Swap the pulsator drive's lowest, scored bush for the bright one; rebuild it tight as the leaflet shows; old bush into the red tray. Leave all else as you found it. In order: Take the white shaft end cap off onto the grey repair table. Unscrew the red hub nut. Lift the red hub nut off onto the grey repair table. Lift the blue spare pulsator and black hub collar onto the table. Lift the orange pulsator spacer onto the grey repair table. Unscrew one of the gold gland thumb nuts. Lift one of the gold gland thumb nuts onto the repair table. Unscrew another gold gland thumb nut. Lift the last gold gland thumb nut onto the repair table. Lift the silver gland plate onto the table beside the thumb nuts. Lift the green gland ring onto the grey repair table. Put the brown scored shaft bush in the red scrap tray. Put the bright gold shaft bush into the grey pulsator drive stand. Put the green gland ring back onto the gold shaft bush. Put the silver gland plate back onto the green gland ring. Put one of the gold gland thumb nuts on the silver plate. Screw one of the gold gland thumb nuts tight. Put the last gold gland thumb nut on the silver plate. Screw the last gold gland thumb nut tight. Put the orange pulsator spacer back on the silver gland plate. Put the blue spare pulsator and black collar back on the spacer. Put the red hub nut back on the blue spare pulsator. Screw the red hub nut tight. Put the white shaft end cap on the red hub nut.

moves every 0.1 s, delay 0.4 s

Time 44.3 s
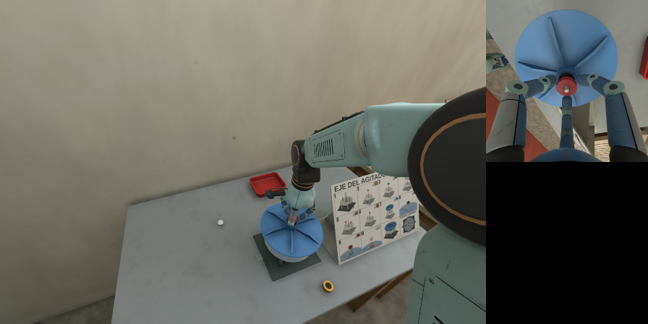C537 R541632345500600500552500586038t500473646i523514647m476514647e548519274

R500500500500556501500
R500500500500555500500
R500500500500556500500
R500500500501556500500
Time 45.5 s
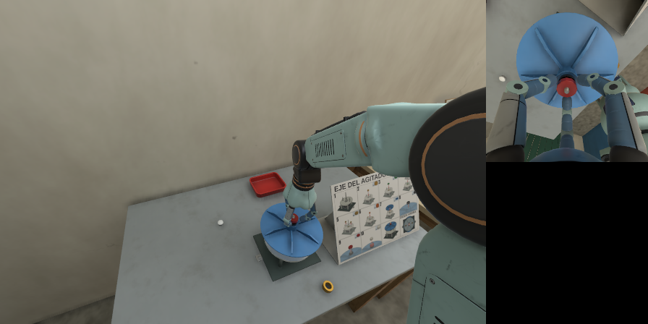C537 R541632345500600500532500405038t500473646i523514647m476514647e548519274

Rt500504500i496497500m505497500
Rt500504500i495498500m505497500
Rt500499500i495498500m501500500
R500500500t500502499i497498498m504498498
Rt500507497i491495495m510494495
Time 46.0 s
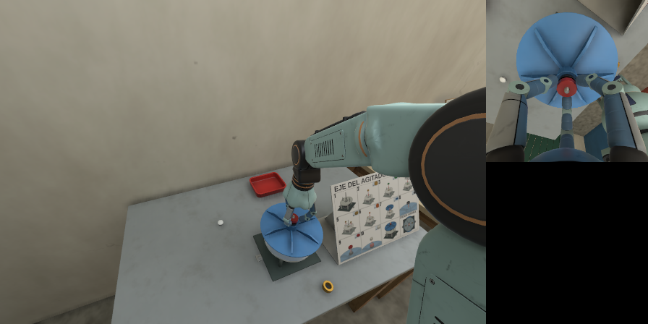C537 R541631345500600500532500405032t500476646i521512647m479512647e548519274

Rt500508497m511494495
R500500500500496500500t500509497i490495495m512493494
R499499500500475500500i489494495m513493494
R499499500500453500500
R499499500500442499500i488494495m514493494
R499499500500440499500t500510496i486493493m515491493
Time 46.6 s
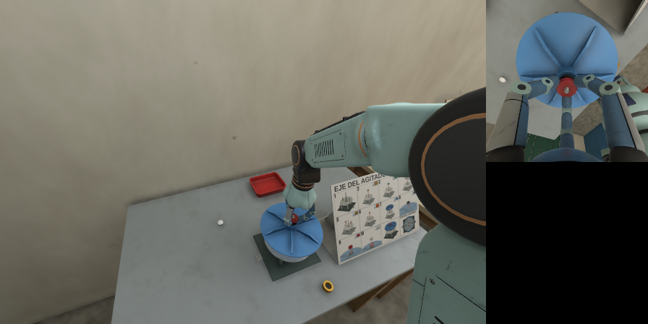C537 R541632345500600500532500405028t500478646i518510646m480511647e548519274

R499499500500440500500t500511495i485492492m517490492
R500500500500440500500t500512495i484491491m517490491
R500500500500439499500
R500499500500440499500i485491492
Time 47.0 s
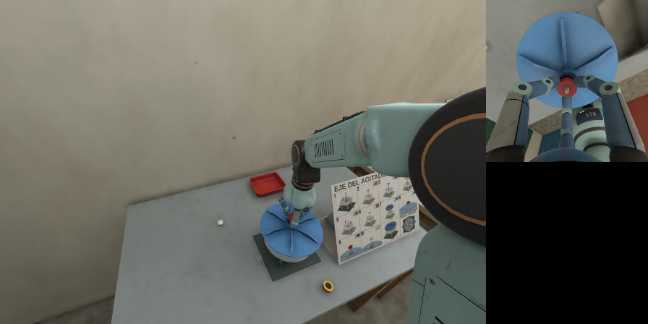C537 R541631345500600500579500438027t500478646i518510646m481511647e548519274

R500499500499440500500
R500499500499440500500
R500499500500440499500
R501499501501440499500
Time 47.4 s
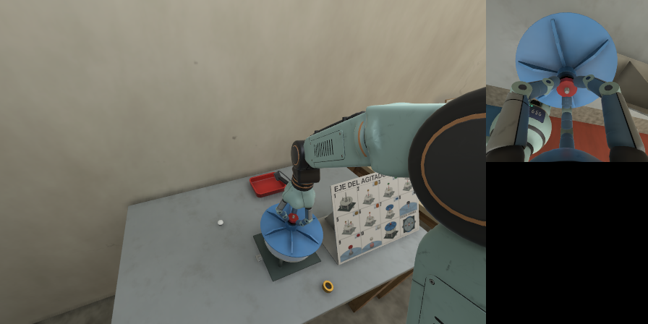C537 R541632345500600500597500523027t500479646i518510646m480511647e548519274

R501499501500439500500
R501499501500440500500
R500499501500441499500i484493492
R500499501500441499500
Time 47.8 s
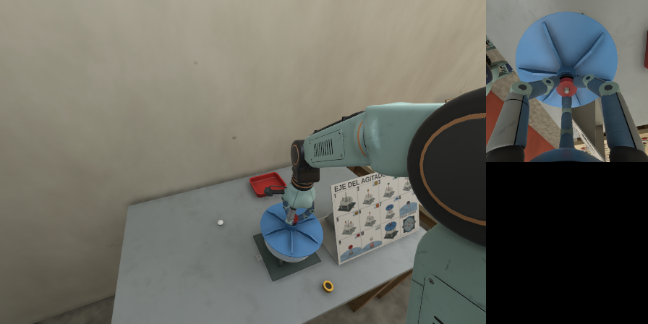C537 R541631345500600500543500590027t500479646i518509646m480511647e548519274

R500500501500439500500
R500500501500439500500
R500500501500440499500
R500500501500440499500
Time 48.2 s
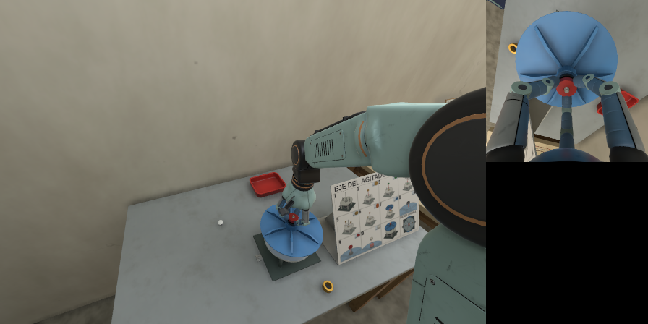C537 R541631345500600500456500590027t500478646i518509646m481511646e548519274

R500500501500440499500
R500500502500441500500
R499500501500440500500i483494492m516489491
R499500501500440499500
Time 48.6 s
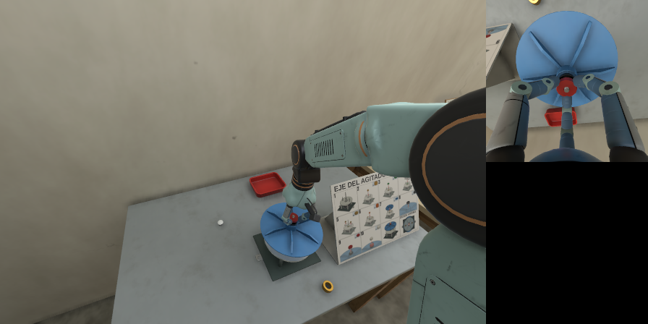C537 R541631345500600500402500521027t500478646i518509646m481511646e548519274

R499500501500440499500
R499500501500443500500
R499500501500465500500
hold
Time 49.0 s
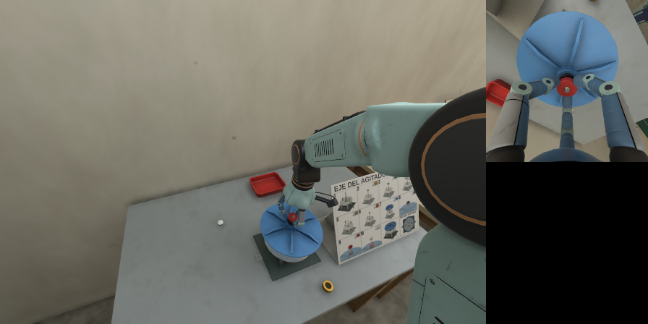C537 R541631345500600500423500436027t500478646i519509646m482511646e548519274

hold
R499500500500500500500
hold
hold
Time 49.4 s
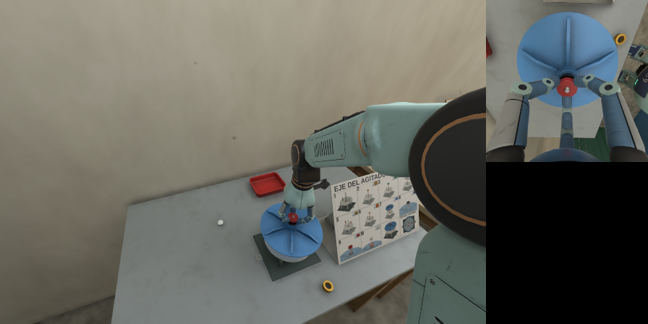C537 R541631345500600500487500401027t500479646i518510646m481511646e548519274

Rt500513494i482494491m517488491
Rt500514493i481493490m518487490
Ri480493490
R499500501500502500500
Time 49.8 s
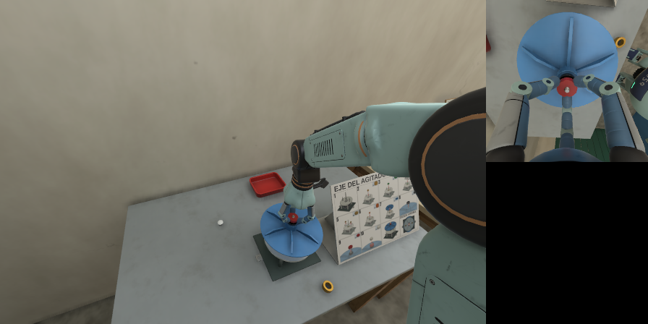C537 R541631345500600500489500401027t500479646i518510646m481511646e548519274

hold
R499499500
hold
R499499500500502500500
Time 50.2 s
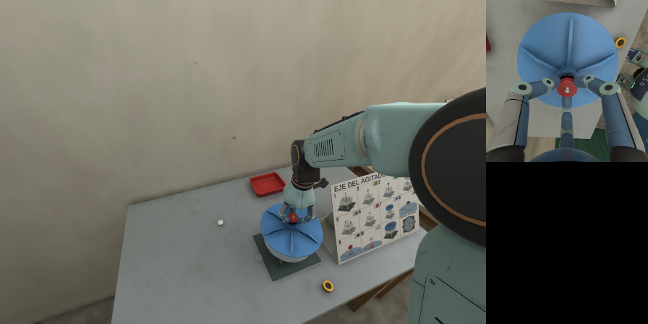C537 R541631345500600500489500401026t500479646i518510646m481511647e548519274

Rt500512495i483493492m517488491
Rt500513494i481492490m519487489
hold
R499499500500502501500
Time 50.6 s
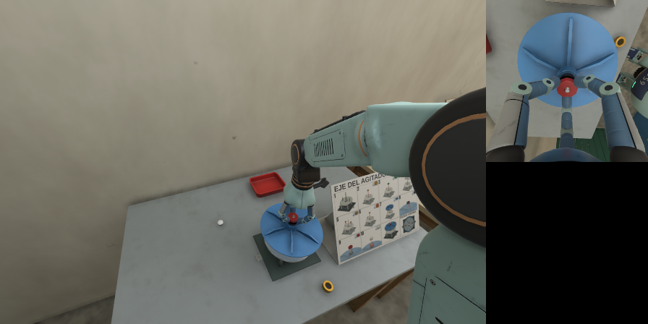C537 R541631345500600500488500401026t500479646i518510646m481511647e548519274

hold
hold
R499500500500501500500
R499500500500502500500
R499499500
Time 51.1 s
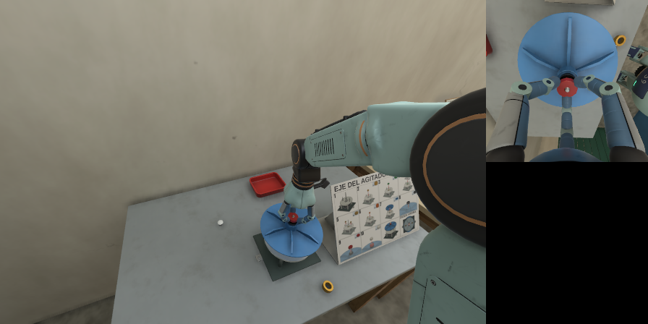C537 R541631345500600500486500401026t500479646i518510646m481511647e548519274

hold
R499499500500501500500
R499500500500502500500
R499500500
hold
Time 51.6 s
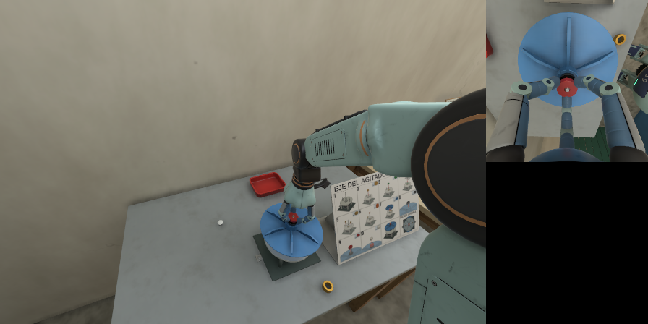C537 R541630345500600500485500401026t500479646i518510646m481511647e548519274

R499499500500501500500
R499499500500502500500
hold
hold
hold
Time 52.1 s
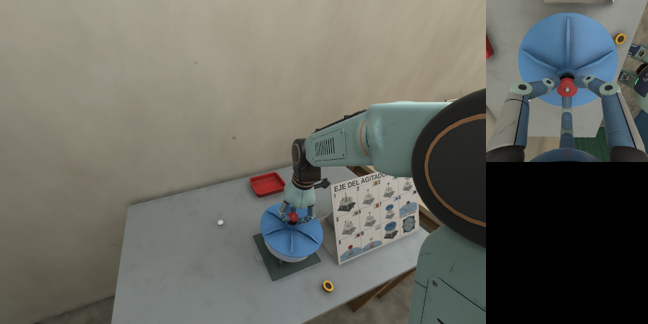C537 R541630345500600500484500401026t500479646i518510646m481511647e548519273

R499499500500502500500
hold
Ri481492491m520488489
hold
R499499500500502500500
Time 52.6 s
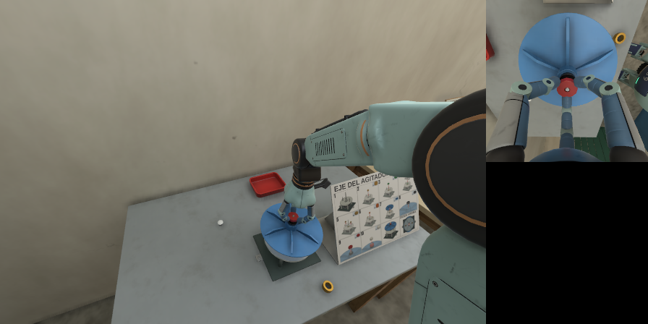C537 R541630345500600500482500402026t500479646i518510646m481511647e548519273

hold
R499498500
hold
hold
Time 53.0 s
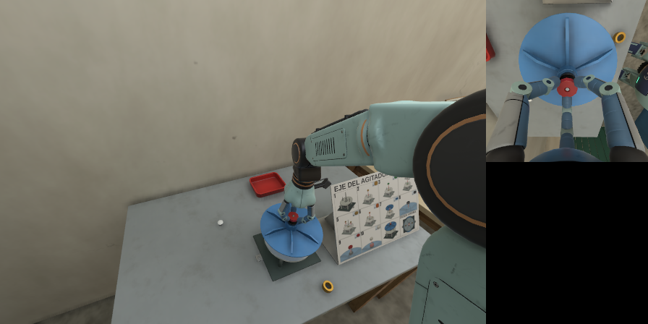C537 R541630345500600500481500402026t500479646i518510646m481511647e548519273

hold
R499490500
R499479500
R497472498500501500500
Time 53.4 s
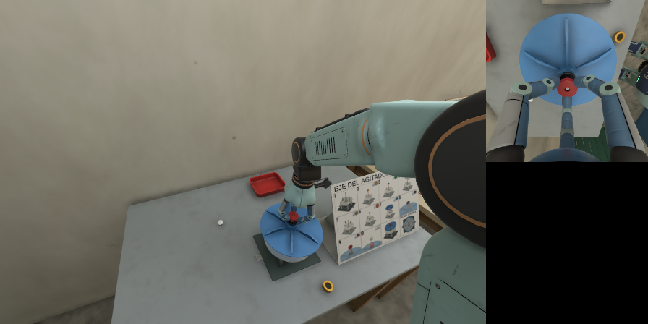C537 R541629345500600501480501402026t500479646i518510646m481511647e548519273

R494472496499502500500t500511496i484494493m517489491
R487483491499505500500t500508497i487495495m514491493
R479499486500507500500i487495494
R471514481500509500500t500509496m515491492
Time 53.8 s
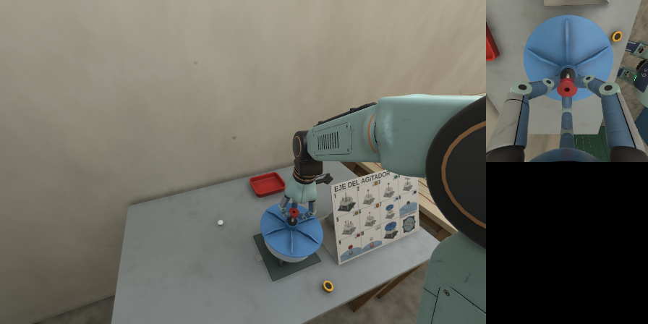C537 R541623345500600501480501402026t500479646i518510646m481511647e549518271

R466522478500511501500
R464527476500512501500t500510496i486495494m516491492
R463528475500512501500t500512495i484494492m518490490
R463528475500512501500t500513494i483492491m520489489
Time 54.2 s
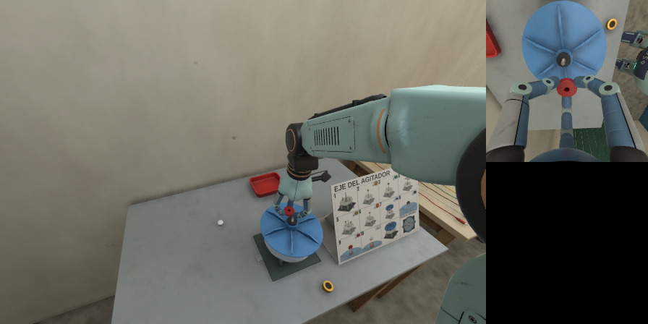C537 R534619341500600500472500404027t500479646i518510646m480511647e548516265

R463527475500512501500t500514494i482492491m521488489
R463528475499512501500
R463528476499512501500
R463527476500512501500
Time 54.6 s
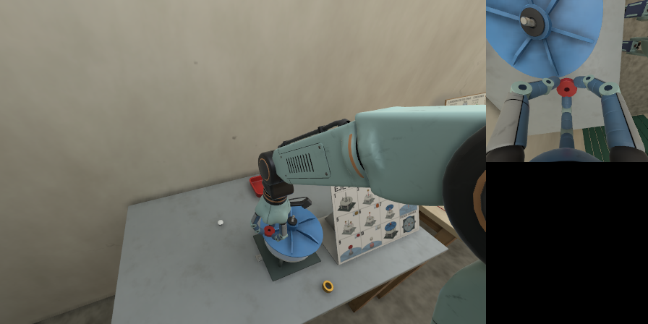C537 R518630330500600500456501410027t500479646i517510646m480511647e545516265

R462527475500512501500
R463528475500511501500
R463528475500512501500
R463527475500512501500
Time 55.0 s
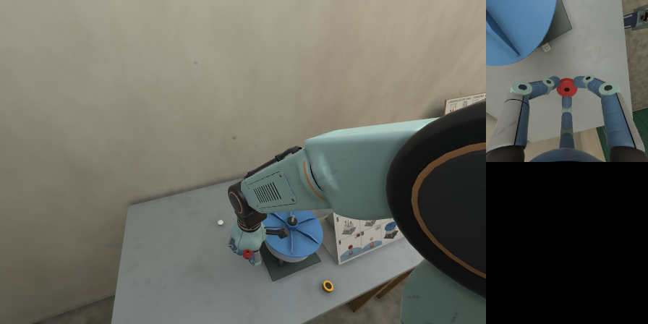C537 R502642319501600500440500420026t500479646i517510646m480511647e539518268

R464528476500511501500
R468532479499510502500
R473535483499509502500
R483535489500506501500
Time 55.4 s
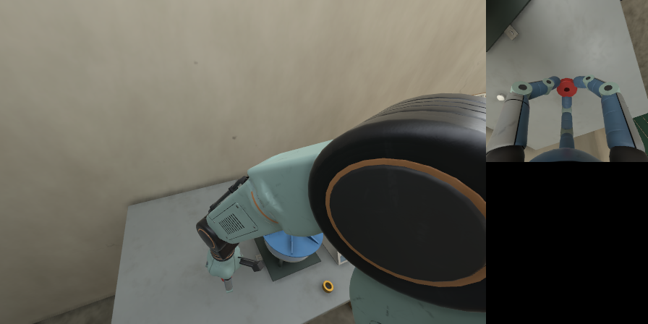C537 R486654308501600500427501432026t500479646i517510646m480511647e528522273

R492532495
R498523499
R500514500
R501507500t499511496i484494493m518490491
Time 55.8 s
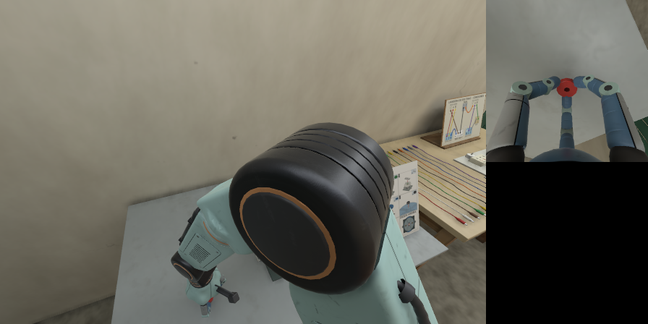C537 R474668299500600500418500443026t500479646i517510646m480511647e514530277

Rt499508496i487495494m515492492
Rm516491492
hold
hold
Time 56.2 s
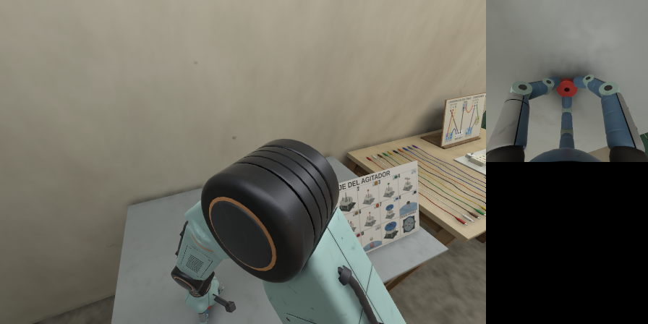C537 R473677299500600500417500444026t500479646i517510646m480511647e507536281

Rt500507497i490497496m512493494
Rt500502499i497499499m504498498
Rt500499500i501500500m499501500
Rt500497500i503501500m497502500
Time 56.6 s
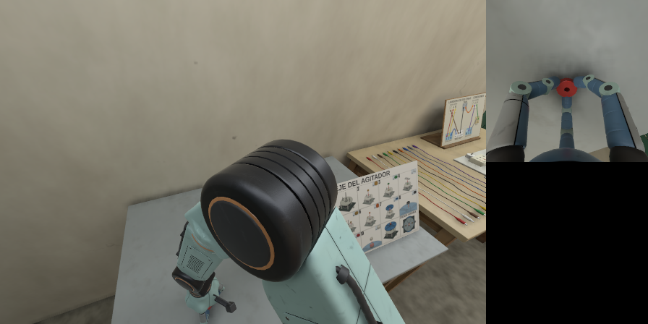C537 R473678299500600500417500444027t500479646i518510646m480511647e507537281

Rt500495500i504503500m496502500
Rt500490501i510506500m492505500
Rt500493501i508505500m494504500
Ri507504500
Rt500499500i504503500m499501500
Ri503502500
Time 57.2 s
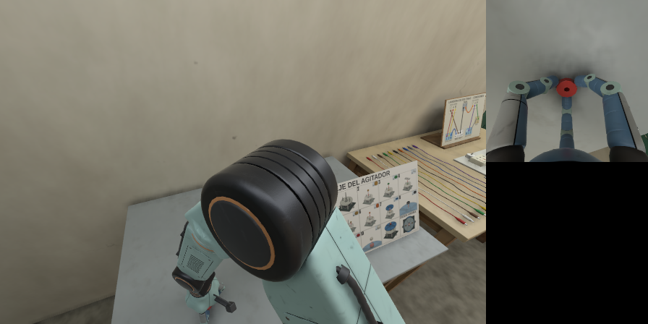C537 R473678299500600500417500444033t500475646i520511646m477513647e507536281

hold
Ri501501501
R500499500
R500491500i500500501
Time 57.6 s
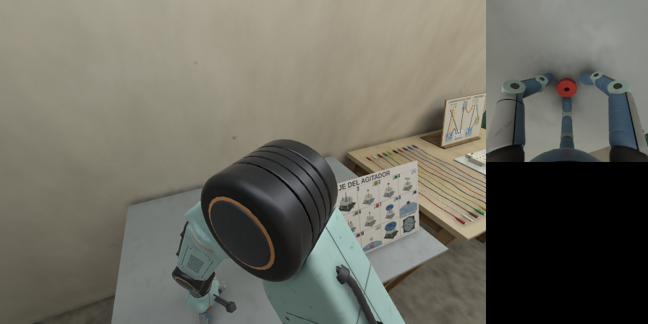C537 R473678299500600500417500444049t500468647i528516646m472516647e507536281

R500480500i499499500
R501467501i498499500
R503459502500501500500
R508455505500503500500
R515456510499505500500
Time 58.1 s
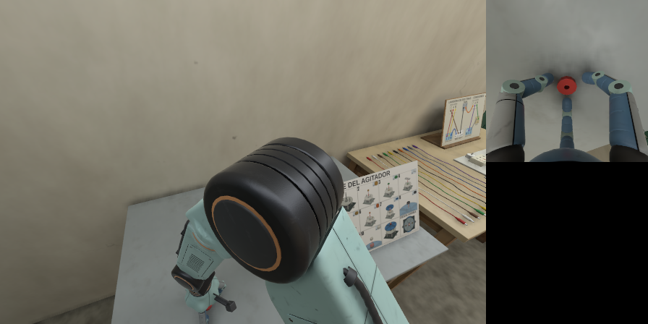C537 R473675299500600500417500444050t500468647i530518647m472516647e508535280

R524461516499508499500
R531467521500510499500
R535474524500511499500
R538479526500512499500
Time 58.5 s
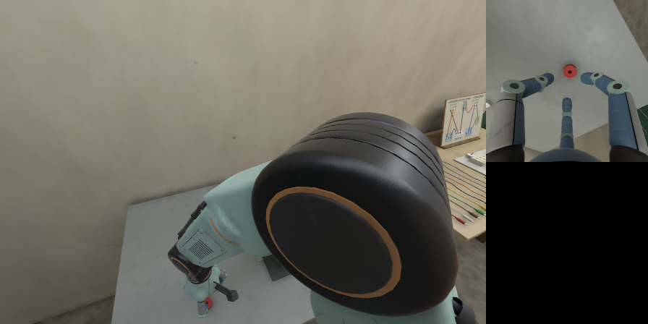C537 R475657301499600501416500446049t500468647i528517647m472516647e518526273

R539481527500513499500
R540481527500513500500
R540482527500513500500
R540482527500513499500
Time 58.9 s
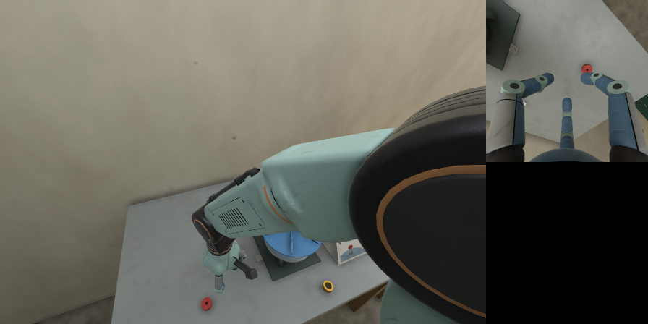C537 R489643310500600500409500460049t500468647i528517647m472516647e532519268

R540481528500513499500
R540482527500513499500
R540482527501513499500
R540481527501513499500
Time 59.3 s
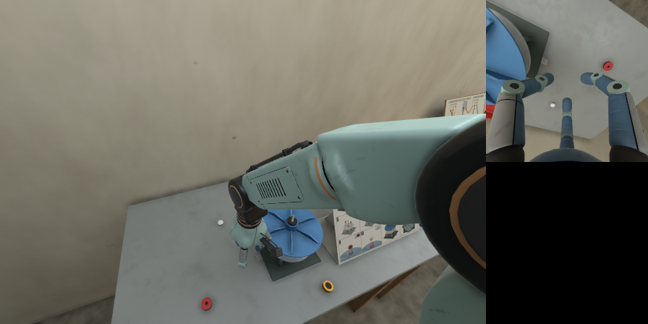C537 R506635321499600500402499478049t500468647i528517647m472516647e540517265

R539482526500512498500
R537484525500512498500
R532492522500510499500
R526502518500508499500
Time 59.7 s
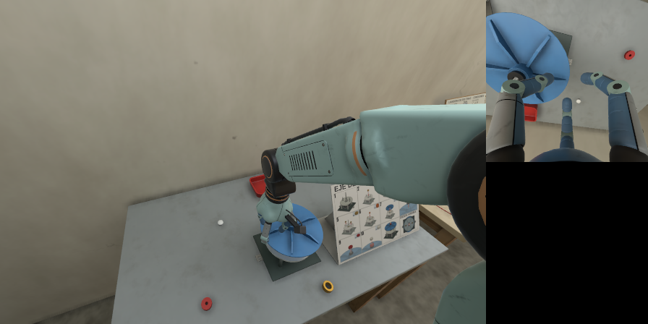C537 R523627333499600500400499497049t500468647i528517647m472516647e545516264

R516519512500505499500
R508531506501503500500
R503535502
R500531501
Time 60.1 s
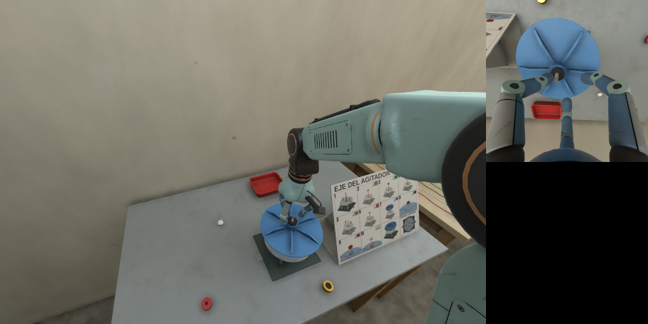C537 R538622343499600499401499513049t500468647i528517647m472516647e548517267

R499522500
R500513500
R500506500
R500503499
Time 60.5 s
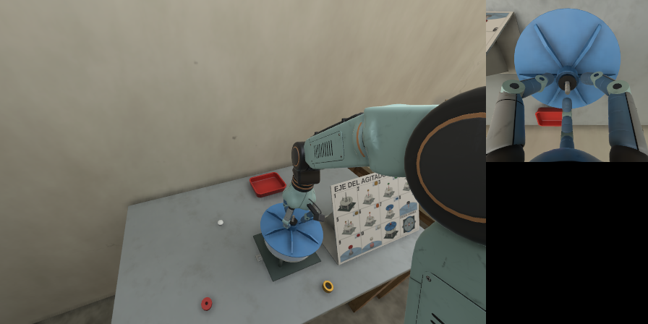C537 R541634346499600500402499517049t500468647i528517647m472516647e548520275

hold
hold
hold
Rt500505500i495497500m505497500
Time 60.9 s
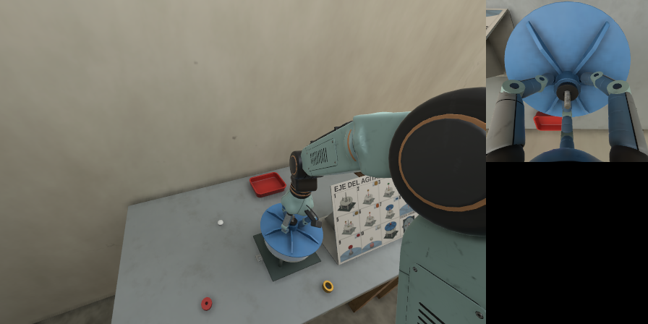C537 R541640346500600500402500517049t500468647i528517647m472516647e548522279

hold
Rt500505500i495497500m505497500
Rt500505500i495497500m505497500
Rt500505500i495497500m505497500
Rt500505498i493496497m506496497
Rt500516493i479487489m520488489
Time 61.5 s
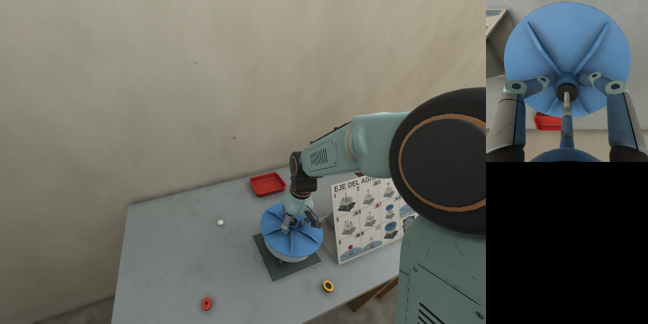C537 R541640345500600500402500517042t500472647i525515647m475515647e548521279

Rt500526486i468481477m532482478
R500498500t500529484i465479474m535480475
R500493500m534481476
R500491500i466479475
R500493500
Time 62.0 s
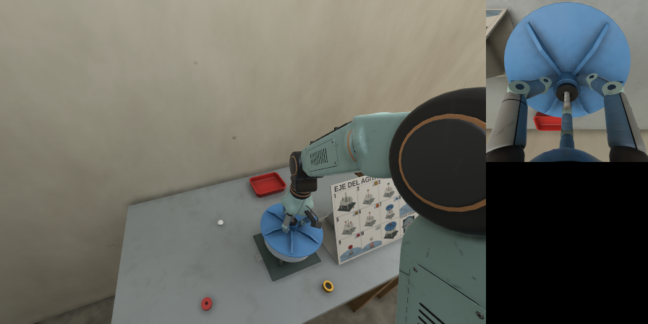C537 R541640345500600500402500517035t500474647i522513647m478512646e548521279

R500495500
hold
hold
hold
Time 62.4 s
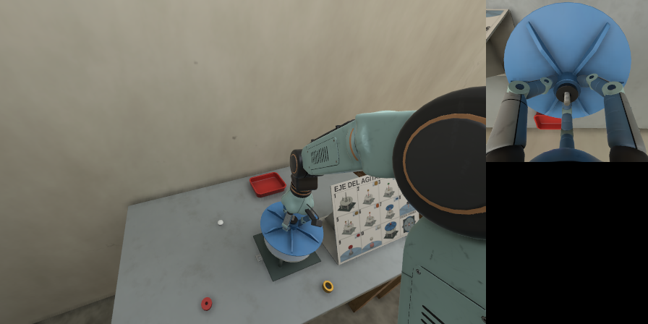C537 R541638345500600500402500517033t500476646i521513646m479512646e548521277

R500489500
R500477500
R500464500
R500456500
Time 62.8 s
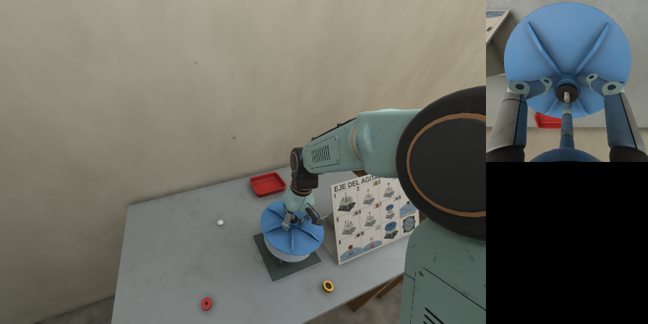C537 R541637345500600500402500517033t500476646i521513646m479512646e548521277

R500453499
R497457499
R488469499
R478484499
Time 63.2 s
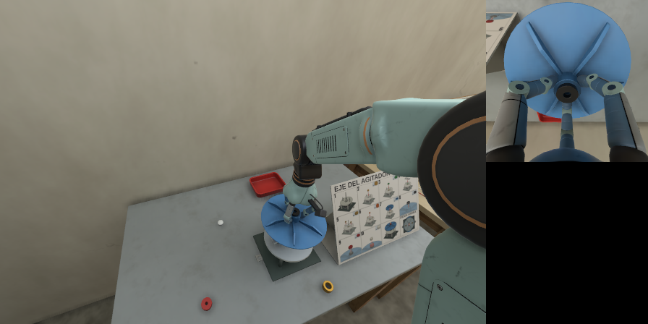C537 R541625346500600501402499517033t500476646i521513646m479512646e549518272

R466501500
R458514499
R453520499
R452521498
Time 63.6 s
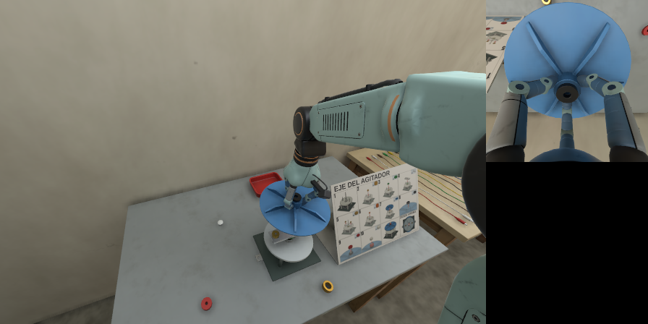C537 R537610345500600501402499517033t500476646i521513646m479512646e549516265

R451521498
R451522498
R451522498
R452522498
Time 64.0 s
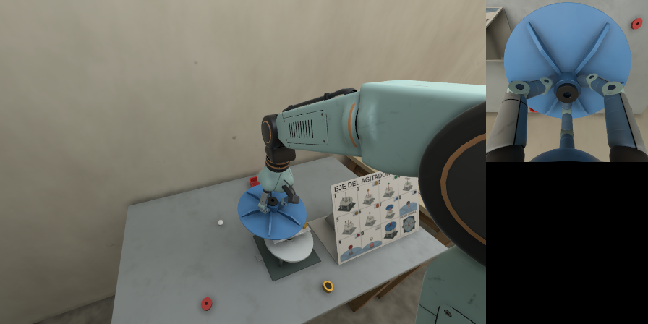C537 R519616345500600500401500517033t500476646i521513646m479512646e545517268

R451522498
R451521498
R451521498
R451522498
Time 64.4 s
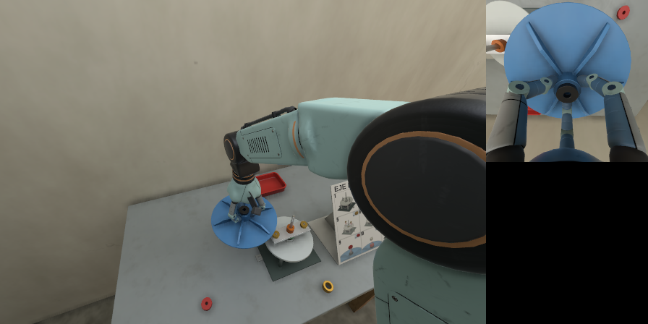C537 R498625344501600500402501517033t500476646i521513646m479512646e537521275

R451522499
R452521499i466478475
R453522498
R453524498
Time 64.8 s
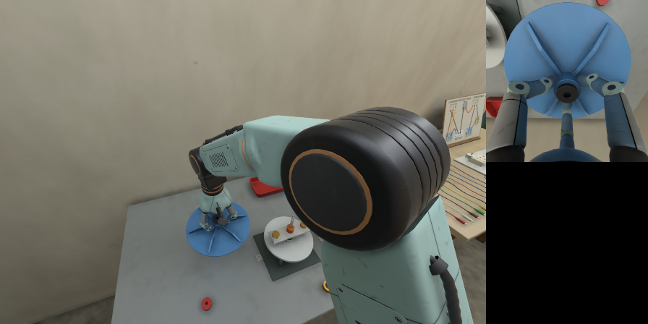C537 R477635343501600500402501517033t500476646i521513646m479512646e525528282

R457530498
R463536499
R474542500
R484545500
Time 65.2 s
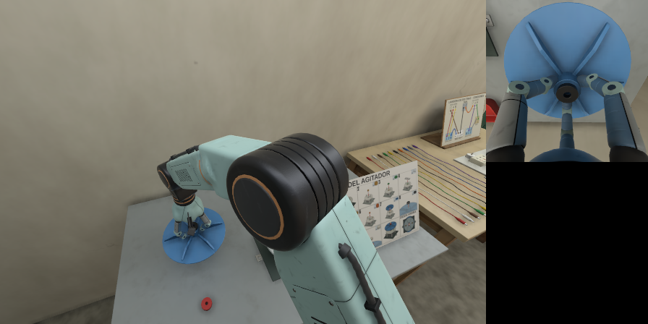C537 R456645342501600500402501517033t500476646i521513646m479512646e512538288

R492540500
R497534500
R500523501
R501514500
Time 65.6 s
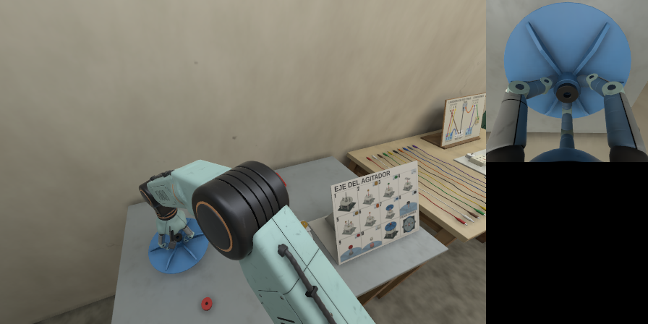C537 R442661341501600500402501517033t500476646i521513646m479512646e500552292

R501506500
R501502500
hold
hold
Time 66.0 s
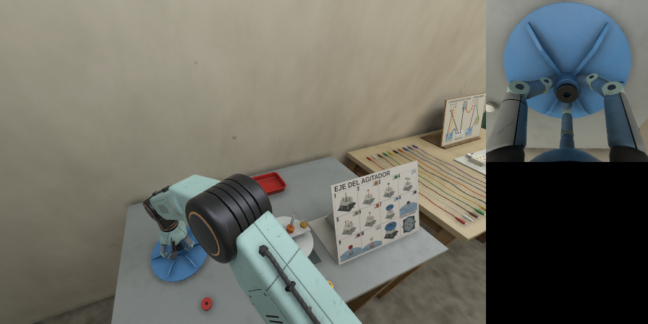C537 R441674341501600500402501517033t500476646i521513646m479512646e495561295

hold
R500500500t500515494i481487490m519490491
Rt500500499i499500500m501500500
Rt500498500i502501500m498501500
Rt500496500i503502500m497502500
Rt500495500i505503500m495503500
Rt500494500i505502500m495503500
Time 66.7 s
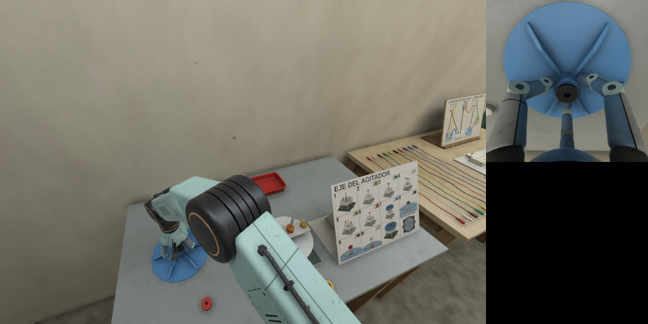C537 R441676341500600500402500517034t500475646i522513646m479512646e495562296

Rt500497500i503501500
Rm498501500
hold
hold
